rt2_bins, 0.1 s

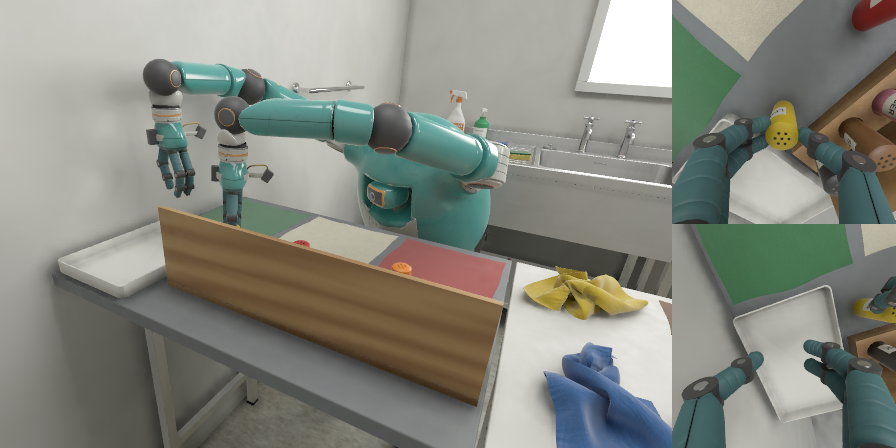R 638 -243 141, -2 -1 -100, -2 100 -1, 44, tips 0 -31 146, 12 29 147, -12 30 147. L 595 -79 84, 5 -3 -100, 54 84 0, 28, tips 0 23 145, 12 -22 146, -12 -23 147. Base. Camera 1008 612 425, -68 -63 -38, -70 72 5

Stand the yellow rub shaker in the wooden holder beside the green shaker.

0 128 128 128 128 128 128 166 128 128 128 128 128 128 128 128 128 128 128 128 128 128 128 228 128 128 128 128 128 128 128 128 128 128 128 128
